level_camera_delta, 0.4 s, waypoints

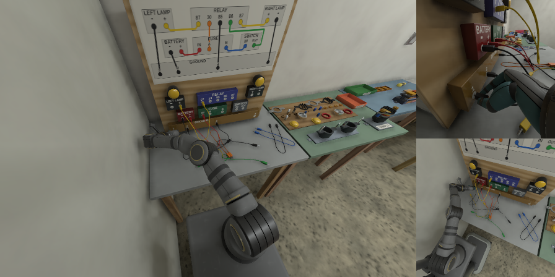R -209 626 614, -18 67 72, 97 -1 25, 0, tips 11 30 103, 13 48 106, 5 38 53. Base. Head -15 48. Camera 669, 0 74 67, 100 0 0

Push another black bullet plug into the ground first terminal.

R493502510500499500499t505524488i506471483m500500500 B500500500 E500500
